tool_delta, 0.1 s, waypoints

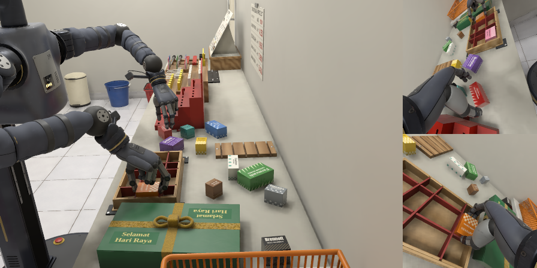R -161 486 824, -1 100 1, 100 1 -1, 50, tips 15 14 124, 24 79 125, 6 79 125, -10 43 56, -22 42 51. L -161 469 1269, 0 100 0, -47 0 88, 80, tips 15 1 124, 23 -94 126, 6 -94 125, -10 -40 66, -21 -39 60. Base. Camera 535, -2 38 92, 100 4 0

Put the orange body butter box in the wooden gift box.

R500500500499500500486t501512497i500493499m500494498r500499501l500500500 L500500515500500500490t500494500i500504500m500505500r500500500l500500500 B500500500
